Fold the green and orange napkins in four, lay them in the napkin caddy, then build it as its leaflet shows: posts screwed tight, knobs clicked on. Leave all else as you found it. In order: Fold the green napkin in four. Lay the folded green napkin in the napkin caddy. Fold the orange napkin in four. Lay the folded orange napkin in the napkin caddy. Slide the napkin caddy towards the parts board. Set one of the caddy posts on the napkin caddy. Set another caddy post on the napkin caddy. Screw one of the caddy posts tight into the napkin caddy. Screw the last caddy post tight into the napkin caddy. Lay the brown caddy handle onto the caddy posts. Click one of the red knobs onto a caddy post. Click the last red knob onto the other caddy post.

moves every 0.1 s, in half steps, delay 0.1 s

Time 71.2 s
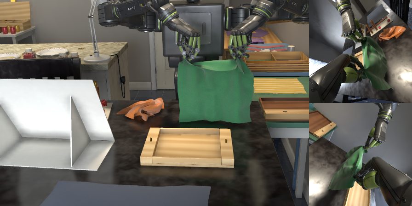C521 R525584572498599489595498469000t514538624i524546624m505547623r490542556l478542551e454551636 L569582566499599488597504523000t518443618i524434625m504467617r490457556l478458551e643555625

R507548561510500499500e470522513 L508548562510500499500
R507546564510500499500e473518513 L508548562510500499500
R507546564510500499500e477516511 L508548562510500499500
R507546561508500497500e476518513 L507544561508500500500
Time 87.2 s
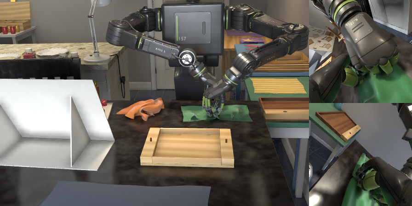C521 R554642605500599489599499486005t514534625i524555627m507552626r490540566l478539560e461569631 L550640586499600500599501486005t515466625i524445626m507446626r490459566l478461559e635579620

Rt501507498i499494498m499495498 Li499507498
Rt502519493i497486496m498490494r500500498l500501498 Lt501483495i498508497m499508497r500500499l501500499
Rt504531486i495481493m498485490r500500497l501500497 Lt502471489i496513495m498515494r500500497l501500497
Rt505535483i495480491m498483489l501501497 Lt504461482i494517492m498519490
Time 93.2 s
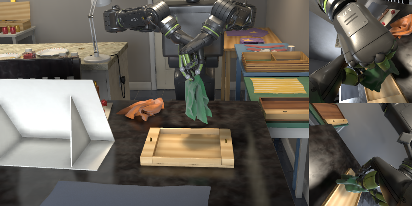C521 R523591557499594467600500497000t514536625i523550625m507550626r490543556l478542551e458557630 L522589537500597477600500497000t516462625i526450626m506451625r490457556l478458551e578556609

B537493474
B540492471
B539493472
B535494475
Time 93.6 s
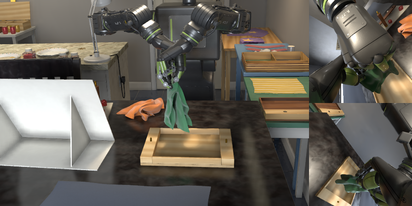C521 R504593541497595468599500488000t514536625i523550625m507550626r490543556l478542551e447557622 L501591521498598478599499489000t516462625i526450626m506451624r490457556l478458551e564556590

B526495481
B515497488
hold
hold
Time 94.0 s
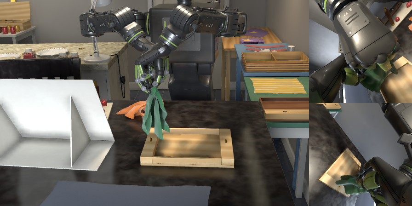C521 R495592536495595468599500485000t514536625i523550625m507550626r490543556l478542551e440557619 L491590516497597478599499485000t516462625i526450626m506451624r490457556l478458551e558555582

hold
hold
L501506501
hold
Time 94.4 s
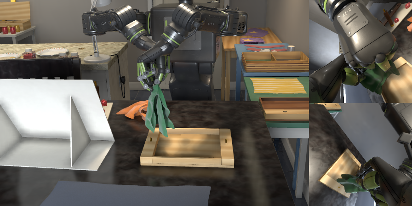C521 R496592537495595468599500485000t514536625i523550625m507550626r490543556l478542551e441557619 L493590518497597477599500485000t516462625i526450626m506451624r490457556l478458551e558555582

hold
hold
hold
hold
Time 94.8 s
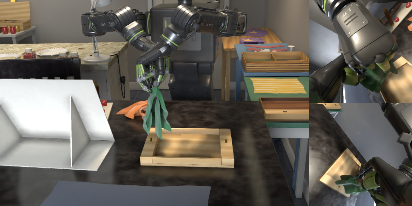C521 R496592537495595468599500485000t514536625i523550625m507550626r490543556l478542551e441557619 L492590517497597478599500485000t516462625i526450626m506451624r490457556l478458551e558556582

hold
hold
hold
hold
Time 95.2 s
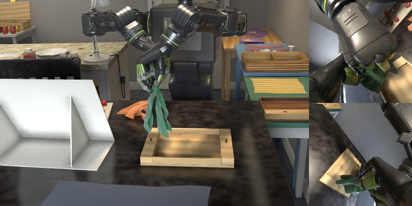C521 R496592537495595468599500485000t514536625i523550625m507550626r490543556l478542551e441557619 L492590517497597478599500485000t516462625i526450626m506451624r490457556l478458551e558556582

hold
hold
hold
hold
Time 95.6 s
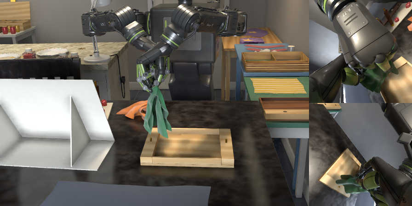C521 R496592537495595468599500485000t514536625i523550625m507550626r490543556l478542551e441557619 L492590517497597478599500485000t516462625i526450626m506451624r490457556l478458551e558556582

hold
hold
hold
hold
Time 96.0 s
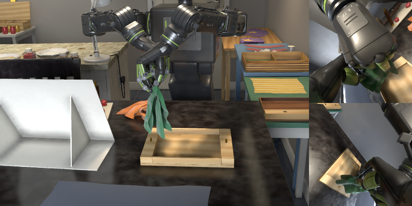C521 R496592537495595468599500485000t514536625i523550625m507550626r490543556l478542551e441557619 L492590517497597478599500485000t516462625i526450626m506451624r490457556l478458551e558556582

hold
hold
hold
hold
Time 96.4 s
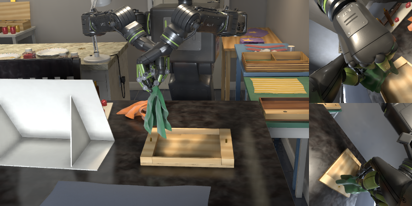C521 R496592537495595468599500485000t514536625i523550625m507550626r490543556l478542551e441557619 L492590517497597478599500485000t516462625i526450626m506451624r490457556l478458551e558556582

hold
hold
hold
R503500503 L504502507
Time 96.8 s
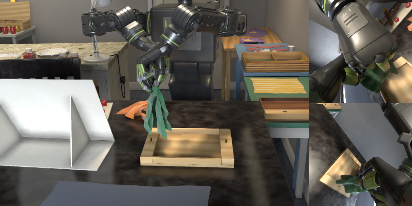C521 R496592537495595468599500485000t514536625i523550625m507550626r490543556l478542551e441557619 L492590517497597478599500485000t516462625i526450626m506451624r490457556l478458551e558556582

R507512501 L510514504
R513526501 L518528501
R523538500 L527540499
R530544499500498500500 L533546499501500501500
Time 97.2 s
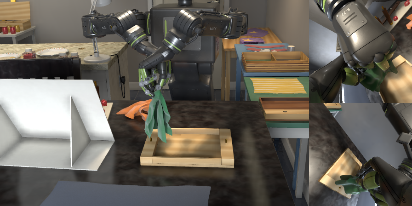C521 R498597536495595468599500485000t514536625i523550625m507550626r490543556l478542551e441560618 L495596517497597477599499485000t516462625i526450626m506451624r490457556l478458551e564559580

R535546499501498501500 L540548497503500503500
R540542497503500503500 L542544497
R545540497 L547542499503500503500
R545540497503500503500e540514483 L548542497503500503500
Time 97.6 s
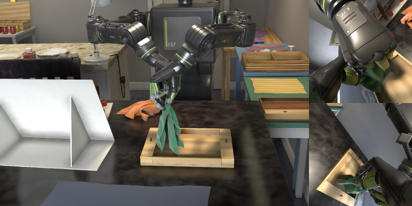C521 R505606535494595469599501485000t514536625i523550625m507550626r490543556l478542551e445563615 L502605515496598479599501485000t516462625i526450626m506451624r490457556l478458551e572564578

R545540497503500503500e542510483 L548542497503500503500
R547538496503500503500e547516485 L547540496503500503500
R545540497501500504500 L547540496504500504500e528522500
R545540497503500506500 L545542497503500506500
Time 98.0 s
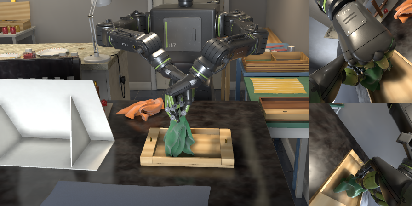C521 R516617534492596472599504486000t514536625i523550625m507550626r490543556l478542551e456567611 L514616514493598482599504486000t516462625i526450626m506451624r490457556l478458551e584572577

R545536497503500506500 L545538497503500506500
R545540497503500506500 L547544499503500506500
R541538499501500507500 L542538497501500507500
R538536499501500507500 L538534499501500507500
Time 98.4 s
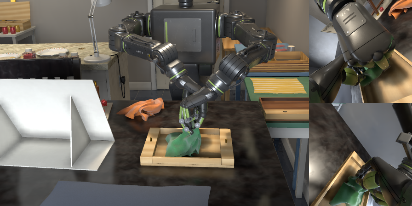C521 R526626532487596474599509486000t514536625i523550625m507550626r490543556l478542551e468571608 L523625512488598483599510486000t516462625i526450626m506451624r490457556l478458551e591578577

R533532499500502506500 L531530500503502506500
R527528501500502506500 L528530500503502506500
R524526501500500506500 L524526501500500506500
R521524501500500506500 L524524501500500506500
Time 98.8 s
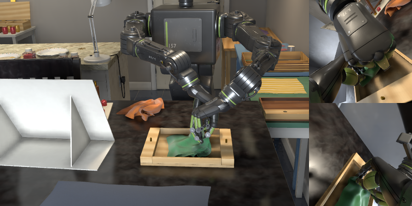C521 R533633531483595475598514486000t514536625i523550625m507550626r490543556l478542551e478575608 L530632511483597485598514486000t516462625i526450626m506451624r490457556l478458551e595583578

R518518501500500506500 L520520500500500506500
R514514503500500506500 L516516501
R507506504
L501502504500500500500
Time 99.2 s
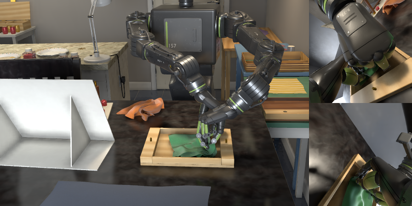C521 R536636531479595475597517486000t514536625i523550625m507550626r490543556l478542551e485576608 L533635511481597485597517486000t516462625i526450626m506451624r490457556l478458551e596585579

R496498504
hold
hold
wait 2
R496496507
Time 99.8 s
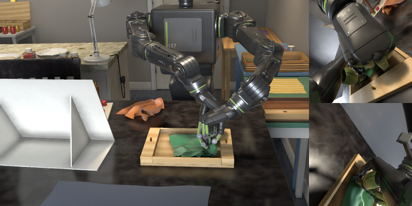C521 R536636531479595475597517486000t514536625i523550625m507550626r490543556l478542551e486577608 L533635511480597485597517486000t516462625i526450626m506451624r490457556l478458551e596586579

hold
R496498504
R499498504
hold
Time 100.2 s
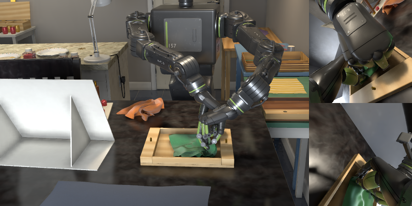C521 R535636531479595475597517486000t514536625i523550625m507550626r490543556l478542551e485577608 L533635511481597485597517486000t516462625i526450626m506451624r490457556l478458551e596586579

Rt505532485i496485493m497484490 Lt502469485i493513494m499511493r500500501l500500501
R500496506499500499500t503516493i500498498m499497495r500499502l501499503 L500496503t500486493i496502497m500500497r500500503l501501503
Rt501497499i501512501m499513500r500498507l501497505 Lt499505499i499488500m500486501r500502508l501502507
R500494506500500497500t500490500i498514500m499516500r500498505l500498504 L501496501500500497500t499513500i501485499m500483501r500501506l500502505
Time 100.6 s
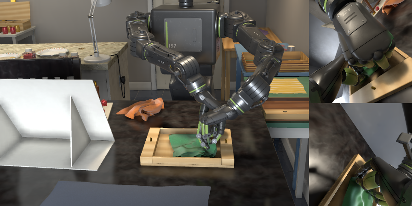C521 R536636531480595475598517486000t514537624i525551625m507552626r490542557l479541553e485577608 L533635511481597485597517486000t516460624i523446626m506449623r490458558l478459553e596586579

R501494504t501485501i500517500m499516500r500499503 L501494504t499517501i500485500m500482502r500501503
Rt500490501i499511500m500508499r500500502l500500502 L501494504t499511501i500492500m500492501r500500502l500500502
R500496506499500499500t500497500i499505500r500500502 L501494504499500499500t500504500i500498500r500500502
R500494506r500500502 L501494504m500501500r500500502
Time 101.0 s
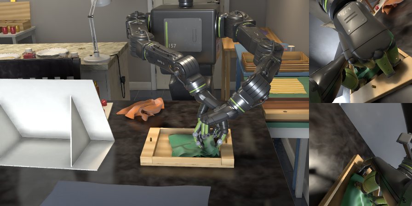C521 R536636531481595475598516486028t515525624i524568625m506568625r490540563l478539557e485577608 L534635510482597485598516486028t515475624i523431625m506431625r490459564l478461558e596585579

R500494506500500497500m500500501r500500502l500500502 L501494504500500497500t500499500l501500501
R503494506500500497500r500500502 L501496504500500497500r500501501
Rm500499500r500500502
Rl501500501 L500496503l500500501
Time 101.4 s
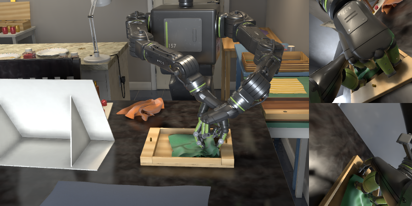C521 R537635531482595475598514486028t515526624i523568625m506568626r490540565l478539559e484577608 L534635510483597485598514486027t515474624i523432625m506432625r490460566l479461559e596584579

hold
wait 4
L499496507
hold
hold
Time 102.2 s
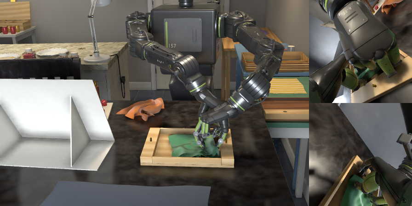C521 R537635531482595475598514486027t515526624i523568625m506568625r490540566l479539560e484577608 L534634511483597485598514486027t515474624i523432625m506432625r490460566l479461560e596584579

hold
R499486507500500497500 L497486506500500497500
R497472511499500496500 L497472508499500496500
R497458514497500494500 L499460510497500494500
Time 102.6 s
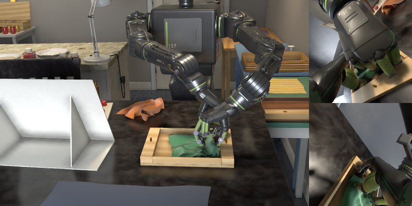C521 R537633531484595475598513486027t515526624i523568625m506568625r490540566l479539560e481575608 L534632511485598485598513486027t515474624i523432625m506432625r490460566l479461560e597583579

R496452516499500493500 L500454511499498493500
R490450518500504492500 L501454516501496493500
R479452521503508492500 L501456521503492494500
R460454528507516490500 L507460530504484496500
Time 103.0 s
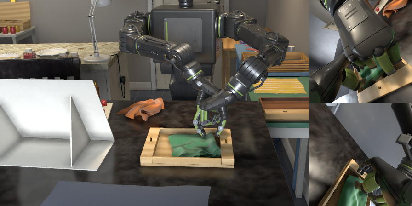C521 R536624534488596474598508484027t515526624i523568625m506568625r490540566l479539560e475572608 L535624513490598485599508488027t515474624i523432625m506432625r490460566l479461560e600579579

R445458535510522490500e425466513 L510462538507478496500e548472511
R435460539513528490500 L513464544508474497500
R431462541513528490500 L514464548510472499500
R431462541513528490500 L514466548510472499500
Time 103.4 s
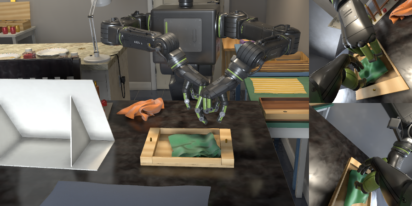C521 R525616541491598483594503467027t515526624i523568625m506568625r490540566l479539560e458565611 L538617521495599489600505505027t515474624i523432625m506432625r490460566l479461560e611573581

R432462539516530490500 L513466547510472499500
R431462538516530490500e435472537 L514466545513472499500
R431464538513528490500e439472538 L514468545513472499500
R441468534511524492500 L511470540508476497500
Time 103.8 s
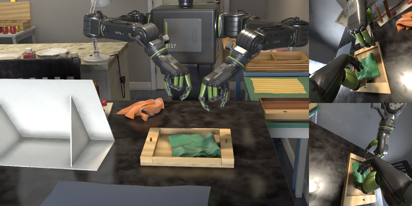C521 R508607551497600495584500445027t515526624i523568625m506568625r490540566l479539560e438557621 L542609532499600497596502529027t515474624i523432625m506432625r490460566l479461560e623567587

R455474528509518494500 L508476531506482497500
R476484515506510497500 L504486518504490499500
hold
hold
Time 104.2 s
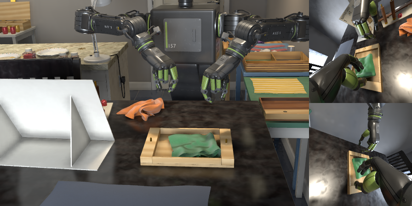C521 R502603555500600500578500438027t515526624i523568625m506568625r490540566l479539560e433555625 L543606537500600500593500537027t515474624i523432625m506432625r490460566l479461560e626565589

hold
hold
hold
B496499503
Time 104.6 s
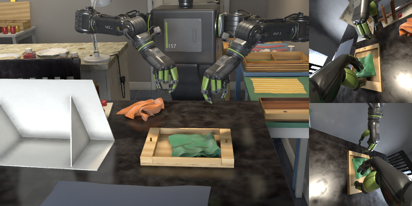C521 R502604554500600500578500438027t515526624i523568625m506568625r490540566l479539560e433555624 L543606536500600500593500537027t515474624i523432625m506432625r490460566l479461560e625565589

B484497512
B468493523
B456490531
B453489534
